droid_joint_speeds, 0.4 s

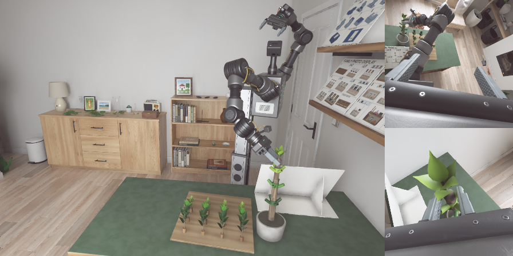R joints 37 124 -115 100 39 21 -84, 196 -749 1183, 78 -8 -62, -10 -100 0, 31. L joints 154 -6 -38 77 -59 44 159, 29 -175 1772, -32 -74 -59, -93 13 35, 110. Torso joints 932. Base. Camera 248 -1785 1627, -39 87 -29, 91 41 1

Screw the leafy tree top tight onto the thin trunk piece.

[0.80, -0.60, -0.25, -1.57, 0.34, 2.20, -0.19, 0.72, -0.01, 0.01, 0.01, 0.01, 0.00, 0.00, 0.01, 0.00, 0.000, 0.000, 0.000, 0.000]
